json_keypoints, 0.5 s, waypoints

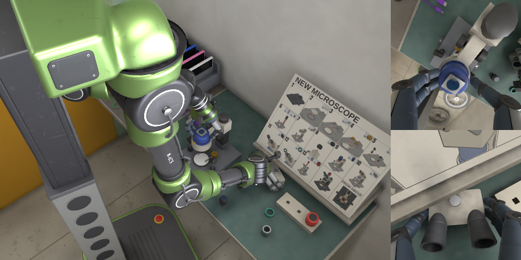R 541 -127 758, 53 -7 -85, -14 -99 0, 101, tips 0 -60 145, 12 58 147, -12 59 147. L 345 56 915, -1 3 -100, 68 -73 -2, 55, tips 0 35 145, 12 -36 146, -12 -37 147. Base. Camera -59 -692 1991, 28 56 -78, 89 -45 0
{"right": {"points": [477.8, -117.9, 859.8, 549.6, -66.6, 758.3, 532.7, -186.9, 758.3], "thumb": [0.0, -59.9, 145.4], "index": [11.5, 58.4, 146.8], "middle": [-11.5, 58.9, 146.7]}, "left": {"points": [346.1, 53.4, 1034.7, 370.7, 29.1, 913.8, 319.4, 83.7, 915.6], "thumb": [0.0, 35.4, 144.6], "index": [11.5, -36.0, 146.5], "middle": [-11.5, -37.2, 147.0]}, "base": [0.0, 0.0, 0.000]}

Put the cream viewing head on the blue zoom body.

{"right": {"points": [478.7, -118.0, 858.1, 550.6, -66.5, 756.6, 533.7, -187.3, 756.7], "thumb": [0.0, -60.2, 145.4], "index": [11.5, 58.5, 146.5], "middle": [-11.5, 59.4, 146.5]}, "left": {"points": [344.9, 53.3, 1065.8, 372.3, 26.2, 944.8, 315.2, 86.9, 947.0], "thumb": [0.0, 40.4, 145.6], "index": [11.5, -40.6, 146.5], "middle": [-11.5, -40.1, 147.0]}, "base": [0.0, 0.2, 0.000]}
